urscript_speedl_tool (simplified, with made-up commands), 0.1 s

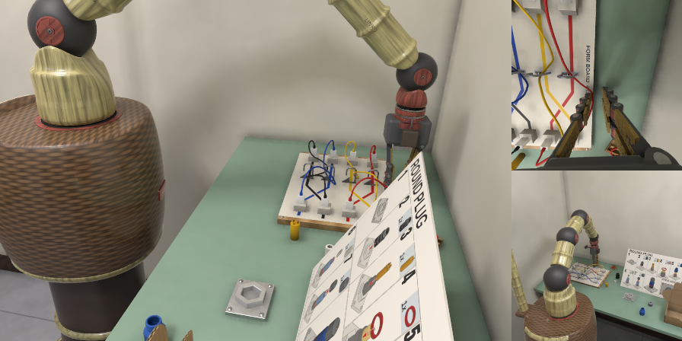R 335 494 892, -1 100 0, 99 1 -14, 22. Camera 531, 0 45 89, 100 0 0

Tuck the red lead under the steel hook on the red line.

speedl(in_tool([0.000, 0.000, -0.076, -0.03, 0.16, -0.01]), a=5)
rq_move(212)
